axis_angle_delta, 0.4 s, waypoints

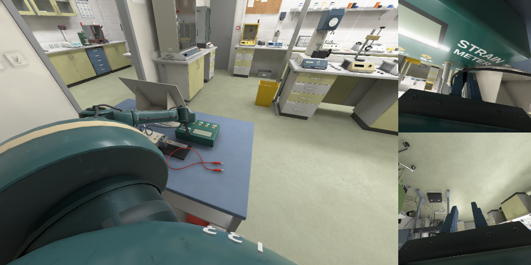R 463 -416 288, 46 -41 -78, 67 75 0, 32. L 496 590 83, 54 55 -64, -71 71 1, 11. Base. Head 46 40. Camera 88 61 536, 53 55 -64, 72 -69 0

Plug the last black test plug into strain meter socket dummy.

right position: 0.0 0.0 0.1
left position: -0.1 0.0 0.1; rotation: -0.62 0.79 -0.03 1.1; gripper: 0.0
base: 0.0 0.0 0.0
